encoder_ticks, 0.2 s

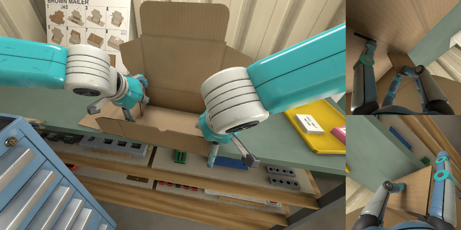R joints 72 18 -104 92 36 -72 27, 447 -54 42, 53 -7 -84, 11 99 -1, 4, tips 0 0 119, 85 0 117, 0 17 122, -87 0 116. L joints 46 41 -74 98 15 -57 -15, 520 166 63, 65 -12 -75, 18 98 0, 0, tips 0 5 121, 74 0 122, 0 -5 123, -48 0 123. Torso joints 600. Base. Head 9 42. Camera 157 12 350, 73 11 -67, 15 -99 0
2869,2250,863,3096,2455,1228,2356,4,0,0,119,85,0,117,0,17,122,-87,0,116,2574,2516,1202,3165,2223,1398,1880,0,0,5,121,74,0,122,0,-5,123,-48,0,123,600,0,0,2048,2147,2530

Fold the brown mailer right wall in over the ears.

2870,2245,866,3090,2457,1232,2353,0,0,14,106,92,0,112,0,7,119,-96,0,109,2559,2509,1200,3153,2187,1411,1894,1,0,-17,104,77,0,122,0,28,93,-49,0,123,599,0,0,2048,2147,2529
